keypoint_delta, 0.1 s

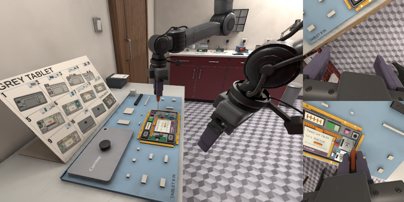R 28 273 596, 0 100 0, -37 0 93, 15. L 167 257 285, -16 96 23, 82 0 58, 94. Base. Camera 395, -1 47 88, 100 1 0

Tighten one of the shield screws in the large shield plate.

R500500499509500513489500488 L500500500 B500500500
